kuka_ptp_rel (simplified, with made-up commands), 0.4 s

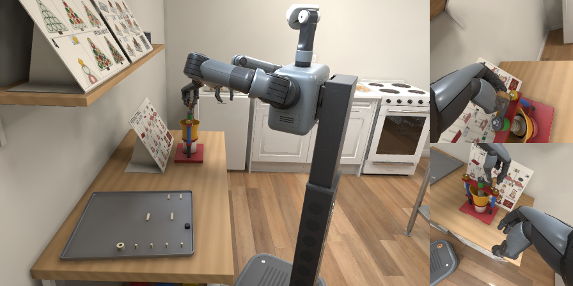R joints 27 74 -17 116 92 -77 14, 514 -256 273, -32 13 -94, 83 51 -21, 40, tips 17 18 124, 26 75 125, 6 75 124, -15 75 121. L joints 98 38 -96 99 58 -60 86, 627 -65 269, 4 0 -100, -98 17 -4, 14, tips 16 -29 123, 25 -58 125, 6 -59 125, -14 -43 56. Torso joints 799. Base. Camera -257 1271 739, 44 -81 -40, -87 -49 3

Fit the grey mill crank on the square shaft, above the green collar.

R: GRIP(39.9)
L: GRIP(34.3)
L: SET_thumb({thumb_x -0.2, thumb_y 11.2, thumb_z 0.3})
L: SET_index({index_x 1.2, index_y -15.0, index_z -0.2})
L: SET_middle({middle_x 0.0, middle_y -14.2, middle_z -0.1})
L: SET_ring({ring_x -0.1, ring_y 1.0, ring_z 4.1})
